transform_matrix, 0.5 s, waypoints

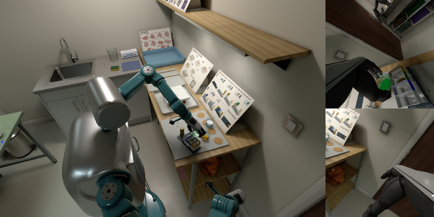R 495 -293 1027, 0 28 -96, 100 2 0, 71, tips 15 -12 123, 16 105 124, 6 43 74. L 509 98 1026, 20 15 -97, -61 80 -1, 48, tips 15 -14 125, 21 -78 125, 4 -78 125. Base. Camera 183 -503 1832, 16 73 -66, 96 -26 -6
right matrix: -0.024 1.000 -0.005 0.495 0.961 0.024 0.276 -0.293 0.276 0.002 -0.961 1.027; gripper: 0.071; thumb: 0.015 -0.012 0.123; index: 0.016 0.105 0.124; middle: 0.006 0.043 0.074
left matrix: -0.769 -0.607 0.202 0.509 -0.589 0.795 0.146 0.098 -0.250 -0.007 -0.968 1.026; gripper: 0.048; thumb: 0.015 -0.014 0.125; index: 0.021 -0.078 0.125; middle: 0.004 -0.078 0.125
base: 0.000 0.000 0.000

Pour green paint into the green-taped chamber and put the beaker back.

left matrix: -0.792 -0.606 0.071 0.518 -0.604 0.795 0.053 0.102 -0.089 -0.001 -0.996 1.033; gripper: 0.033; thumb: 0.016 -0.032 0.122; index: 0.021 -0.067 0.124; middle: 0.005 -0.071 0.124
